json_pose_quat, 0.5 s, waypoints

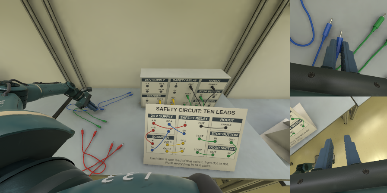R 337 -417 361, 42 0 -91, 1 -100 1, 22. L 407 576 43, 24 -42 -88, -86 -51 0, 10. Base. Head 26 40. Camera 105 38 582, 69 34 -64, 44 -90 0
{"right": {"position": [0.337, -0.417, 0.361], "rotation": [0.002, 0.976, 0.005, 0.216], "gripper": 0.022}, "left": {"position": [0.407, 0.576, 0.043], "rotation": [0.126, 0.840, -0.481, 0.215], "gripper": 0.010}, "base": [0.000, 0.000, 0.000], "head": [0.458, 0.699]}

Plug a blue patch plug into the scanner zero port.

{"left": {"position": [0.467, 0.446, 0.080], "rotation": [0.114, 0.944, -0.199, 0.239], "gripper": 0.000}, "head": [0.457, 0.699]}
